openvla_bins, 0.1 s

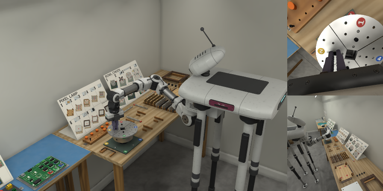R -182 208 2007, 2 90 44, 86 -24 46, 8. Base. Camera 2063, -2 -89 -45

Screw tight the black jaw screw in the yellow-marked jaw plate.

128 128 128 129 169 148 0 128 128 128
